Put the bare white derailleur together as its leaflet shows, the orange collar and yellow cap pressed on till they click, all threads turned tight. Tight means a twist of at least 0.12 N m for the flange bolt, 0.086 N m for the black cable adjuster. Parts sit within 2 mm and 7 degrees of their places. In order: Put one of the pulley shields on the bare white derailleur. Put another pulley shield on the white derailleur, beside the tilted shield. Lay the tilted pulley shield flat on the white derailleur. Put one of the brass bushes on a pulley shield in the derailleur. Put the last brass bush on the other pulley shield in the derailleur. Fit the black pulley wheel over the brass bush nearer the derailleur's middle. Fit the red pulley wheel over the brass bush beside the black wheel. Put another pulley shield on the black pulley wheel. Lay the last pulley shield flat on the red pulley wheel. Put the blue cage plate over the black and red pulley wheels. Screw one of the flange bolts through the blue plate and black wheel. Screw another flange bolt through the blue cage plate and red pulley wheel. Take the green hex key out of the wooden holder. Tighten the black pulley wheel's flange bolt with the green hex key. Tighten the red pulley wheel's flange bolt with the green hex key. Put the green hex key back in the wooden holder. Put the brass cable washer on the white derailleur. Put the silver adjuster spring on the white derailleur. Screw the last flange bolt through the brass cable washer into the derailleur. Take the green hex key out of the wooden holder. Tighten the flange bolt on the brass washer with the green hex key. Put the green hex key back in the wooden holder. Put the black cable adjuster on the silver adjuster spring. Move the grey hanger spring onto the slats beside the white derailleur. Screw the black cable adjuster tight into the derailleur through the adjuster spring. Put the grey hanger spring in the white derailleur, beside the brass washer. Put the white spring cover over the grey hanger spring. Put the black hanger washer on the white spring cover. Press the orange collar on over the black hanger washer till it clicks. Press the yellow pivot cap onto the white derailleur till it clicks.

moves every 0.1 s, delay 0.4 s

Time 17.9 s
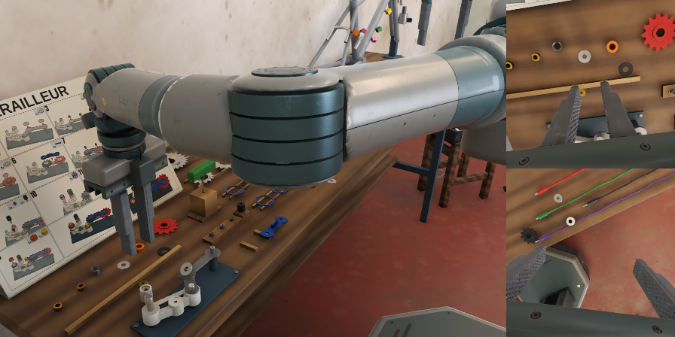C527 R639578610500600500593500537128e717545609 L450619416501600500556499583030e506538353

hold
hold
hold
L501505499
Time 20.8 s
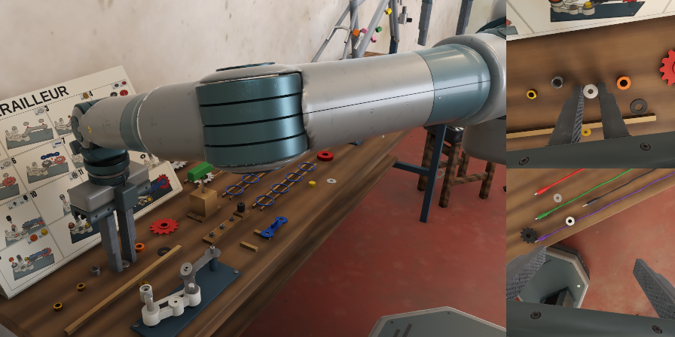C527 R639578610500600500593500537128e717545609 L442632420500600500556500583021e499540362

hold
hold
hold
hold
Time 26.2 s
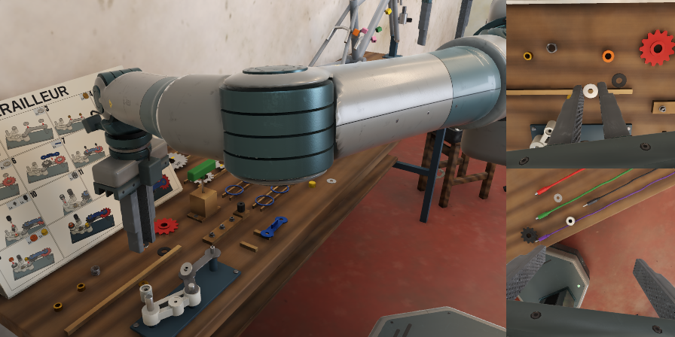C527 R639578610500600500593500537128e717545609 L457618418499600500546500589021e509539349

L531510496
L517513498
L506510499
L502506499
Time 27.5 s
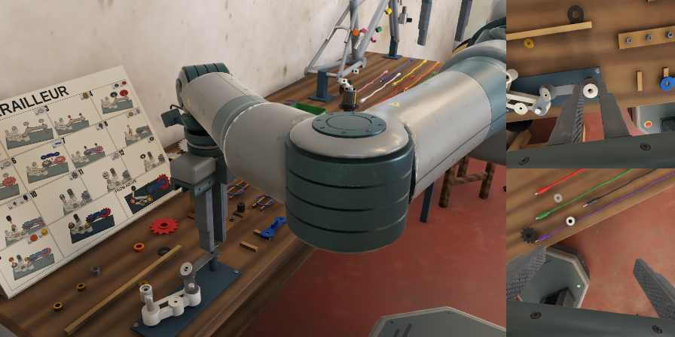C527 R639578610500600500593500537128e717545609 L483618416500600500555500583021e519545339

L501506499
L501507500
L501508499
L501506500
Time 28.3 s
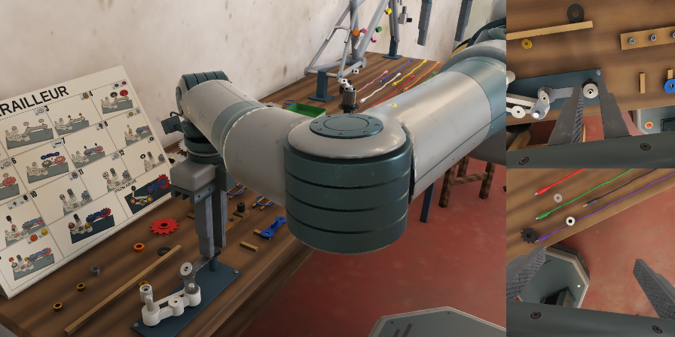C527 R639578610500600500593500537128e717545609 L483621415500600500555500583021e519545339

hold
L501499499500500500506
hold
hold
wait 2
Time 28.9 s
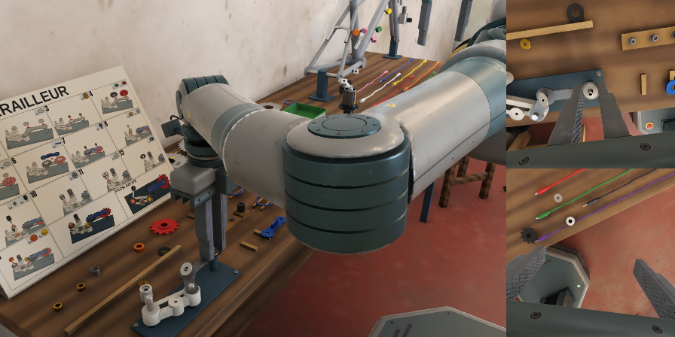C527 R639578610500600500593500537128e717545609 L483622415500600500555500583021e519545339

hold
L501496500
L501489500
L500482499502493498500
L499476498506481493500
L497476494509469487500
L494479489511461483500
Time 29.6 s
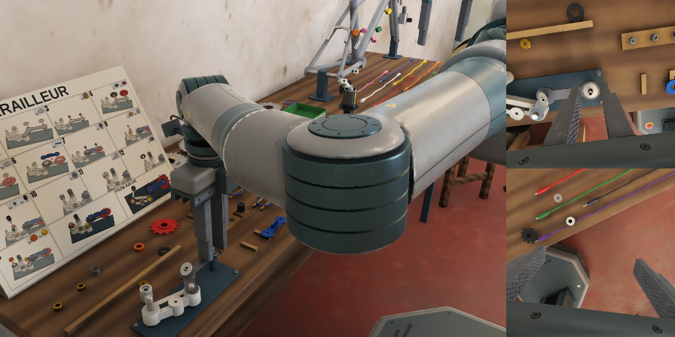C527 R639578610500600500593500537128e717545609 L483622415500600500555500583027e519545339

L490484485510458480500
L487489481508458478500
L486493480506459475500
L486495480505459474500
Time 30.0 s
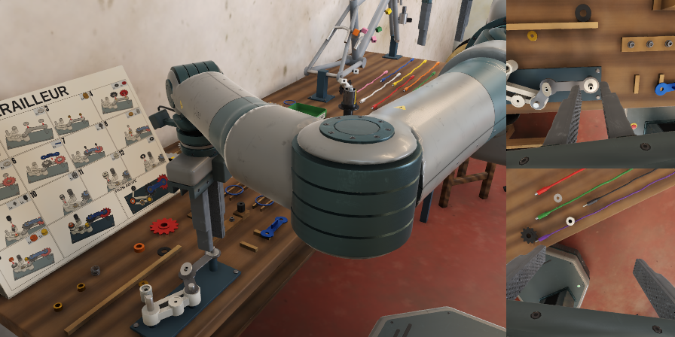C527 R639578610500600500593500537128e717545609 L482615415506600505541493591027e521546338

L486498480503460472500
L486501480501461471500
L488505483499465471500
L492509488498470473500
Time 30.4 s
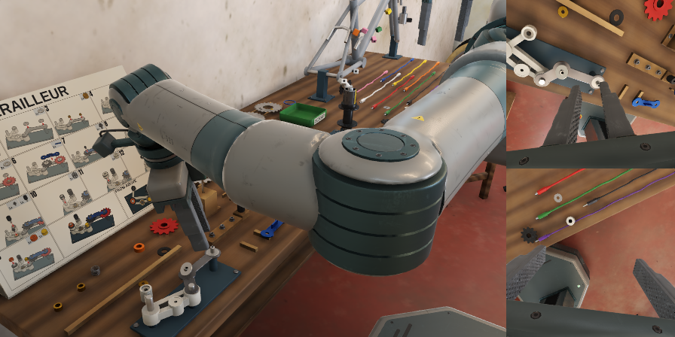C527 R639578610500600500593500537128e717545609 L478611408525593525484478596027e524547335

L496509494498478480500
L499506497
L500503499499495496500
hold
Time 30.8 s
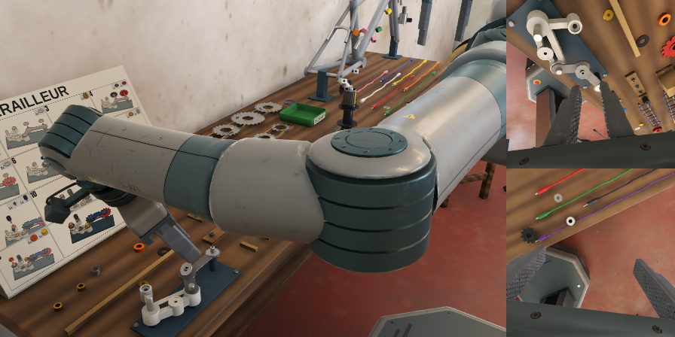C527 R639578610500600500593500537128e717545609 L474611403538583540444487582027e523547336

hold
L501499500500500500500
L501500500
L503504501
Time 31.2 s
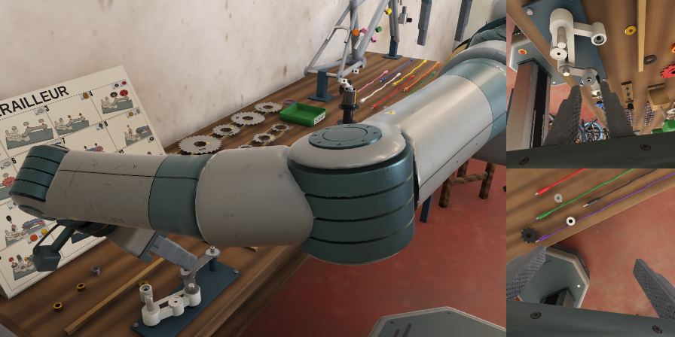C527 R639578610500600500593500537128e717545609 L473614401545576547428500569027e520547338

L504510502
L505512503
L504510502
L503507502
L502505501
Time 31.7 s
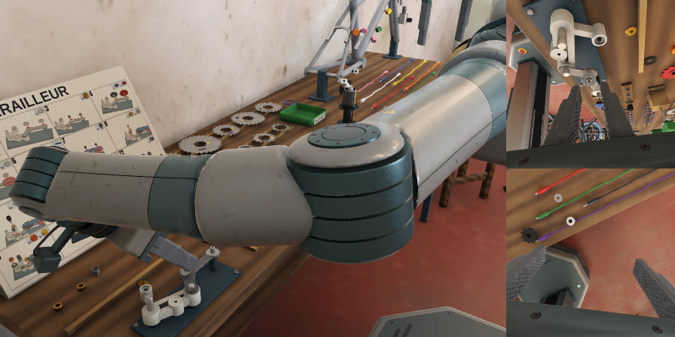C527 R639578610500600500593500537128e717545609 L473615401545576547428500569027e520547338

hold
hold
hold
L501499500500500500491
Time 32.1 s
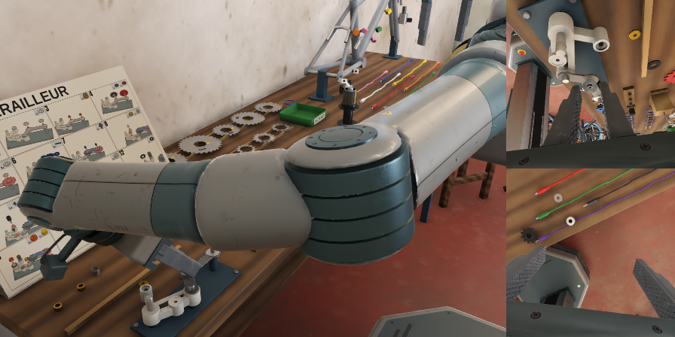C527 R639578610500600500593500537128e717545609 L474618402545576547428500569027e520547339

hold
hold
hold
hold
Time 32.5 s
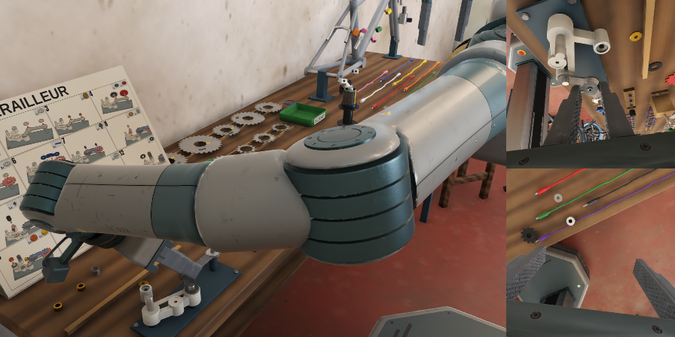C527 R639578610500600500593500537128e717545609 L474619402545576547428500569027e520547339

hold
L501497500
L501496500
L501494500499500501500
L501493500498500502500
L502493500494500507500
L502494500489500511500
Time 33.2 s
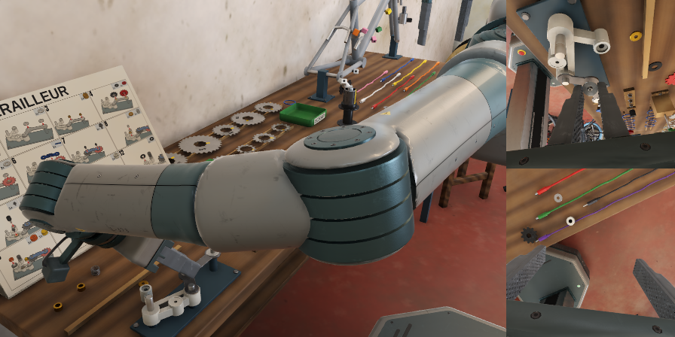C527 R639578610500600500593500537128e717545609 L474619402545576547428500569021e520547339

L501496500485500515500
L501498500483500517500
L500500500483500518500
L500500500483500518500
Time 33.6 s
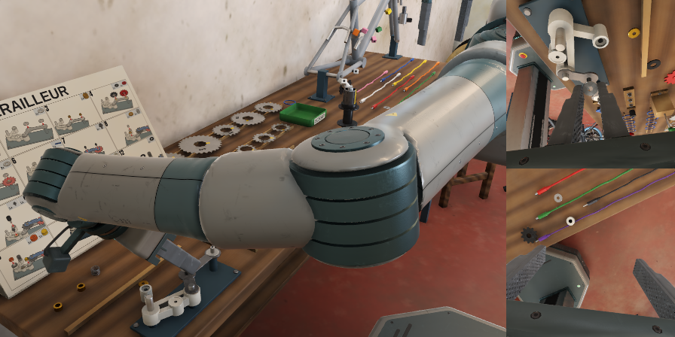C527 R639578610500600500593500537128e717545609 L474617403542580544428500569021e521547338

L500500500483500517500
L500501500483500517500
L501501500483500517500
L501501500485500516500
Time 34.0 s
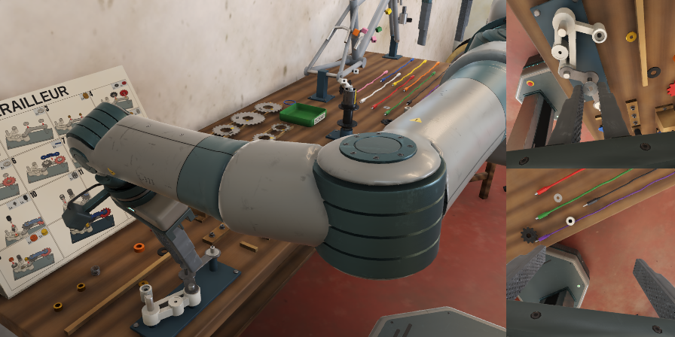C527 R639578610500600500593500537128e717545609 L474617403526593527428500569021e525548335

L501500500489500511500
hold
hold
hold
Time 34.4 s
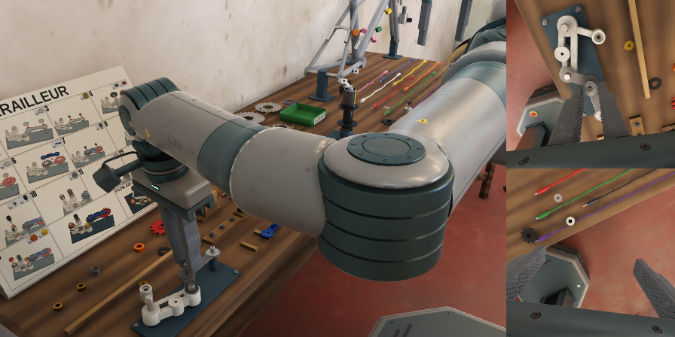C527 R639578610500600500593500537128e717545609 L474618403507599507428500569021e526547334

hold
hold
L501501499
L500504499
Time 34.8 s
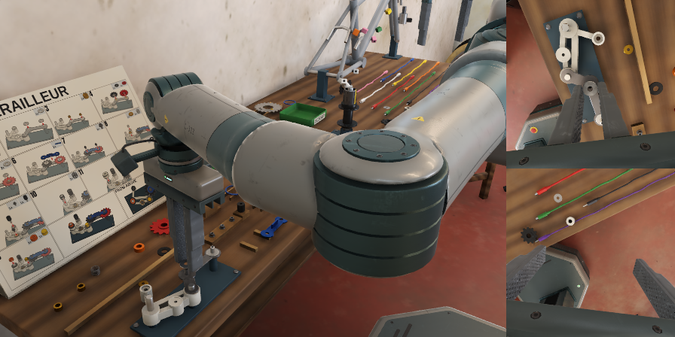C527 R639578610500600500593500537128e717545609 L474618403500600500428500569021e525547335

L500505499
L500506499
L501505500
L501506500
L501506500
L501506499
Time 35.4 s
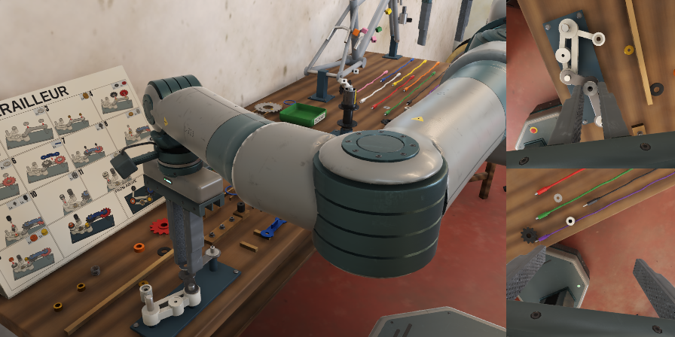C527 R639578610500600500593500537128e717545609 L474619403500600500428500569021e525547335

L501504499
hold
hold
hold
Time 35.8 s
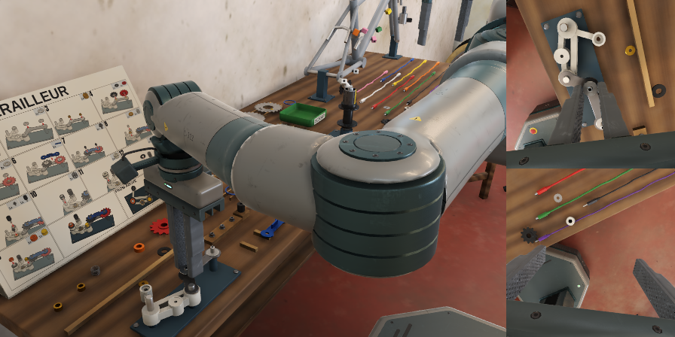C527 R639578610500600500593500537128e717545609 L474621403500600500428500569021e525547335

hold
hold
hold
L501500499
hold
hold
L501500499500500500506
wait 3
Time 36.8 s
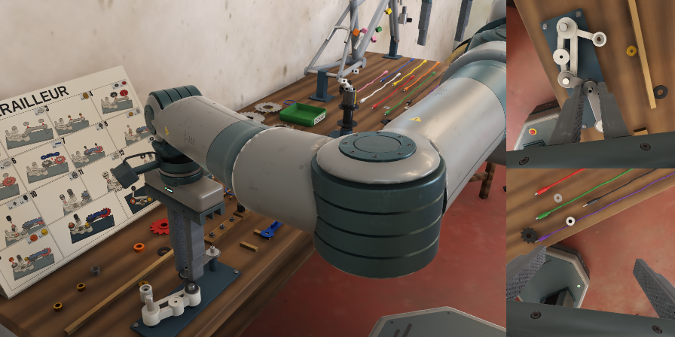C527 R639578610500600500593500537128e717545609 L474622402500600500428500569021e525547335

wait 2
L500496499
L500490499
L497482499500505500500
L492477499500512500500
L480477497500522500500
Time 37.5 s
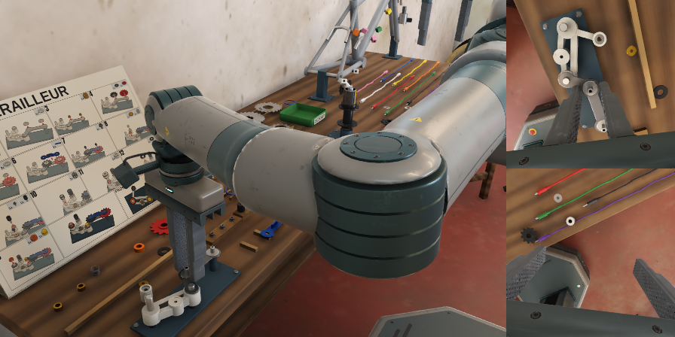C527 R639578610500600500593500537128e717545609 L474622402500600500428500569027e525548335

L465482494500531500500
L451489491500538500493
L441495490500544500500
Re499501500 L436501489500546501500e472489527
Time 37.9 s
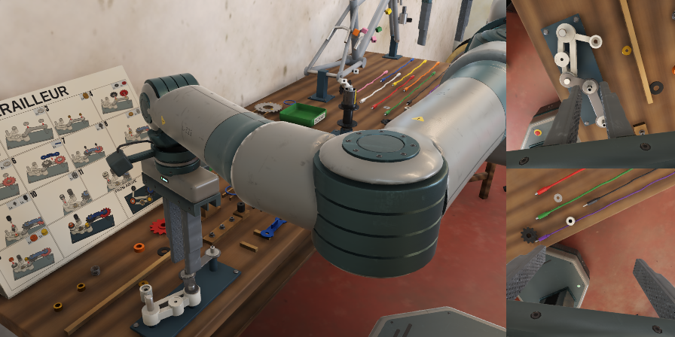C527 R639578610500600500593500537128e717545609 L472616402500600500436500577027e524547335

L434506489500548501500
L434510488500548502500
L436513489500548502500
L442517489499545502500
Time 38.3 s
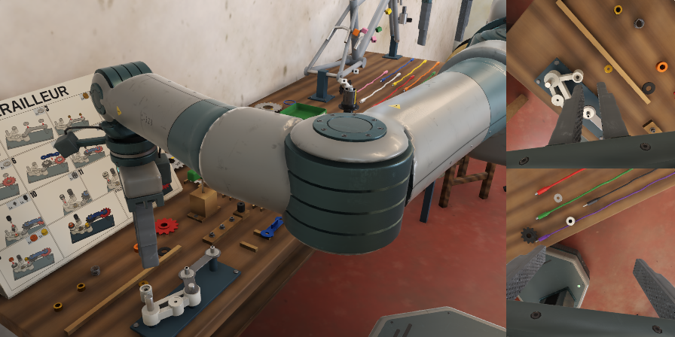C527 R639578610500600500593500537128e717545609 L454614399501600501477500597020e517544342

L451520491499539502500
L464520493499530502500e479501529
L479519496499519502500
L490515498500510501500
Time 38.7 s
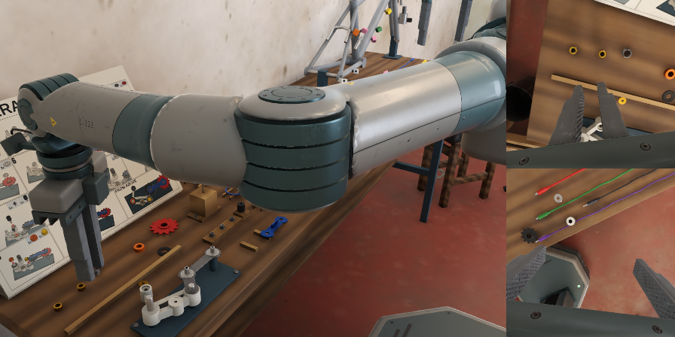C527 R639578610500600500593500537128e717545609 L433618395501600501530499595020e506542353

L497509499500504501500
hold
hold
hold
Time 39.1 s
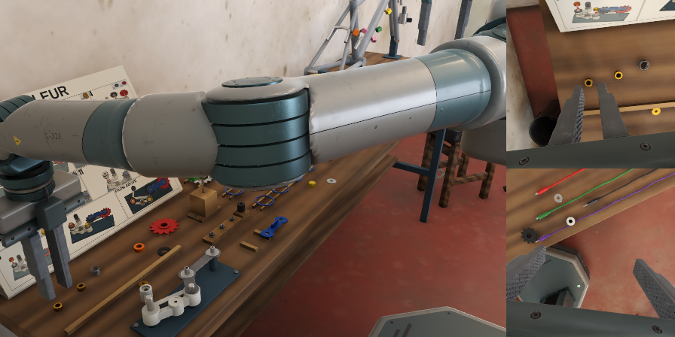C527 R639578610500600500593500537128e717546609 L424624393501600500555500584020e501543360

hold
hold
L501498500
hold
hold
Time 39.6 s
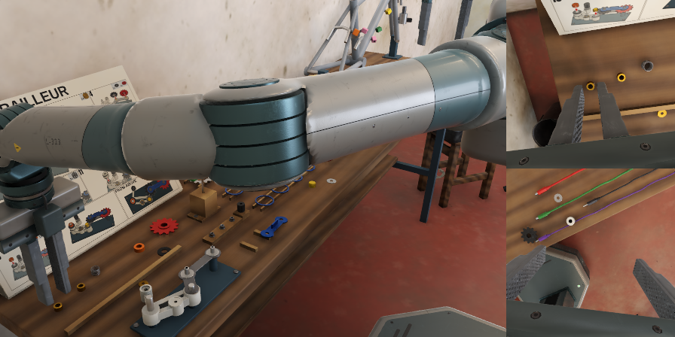C527 R639578610500600500593500537128e717545609 L423625393500600500556500583020e501543360

L500505500
L500512500
L500516500
L501515500
L501510500
L501506500
hold
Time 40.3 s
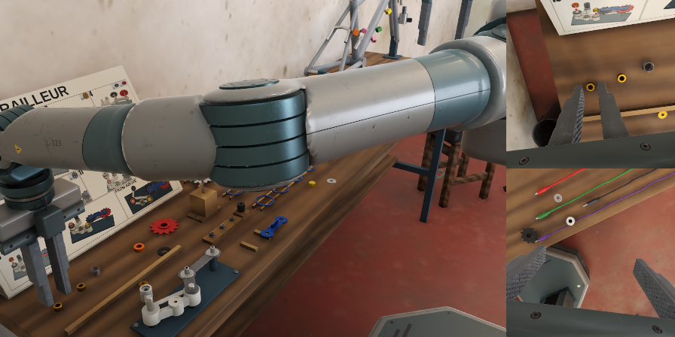C527 R639578610500600500593500537128e717545609 L423628393500600500556500583020e500544361

L501501499
hold
L501499499500500500489
hold
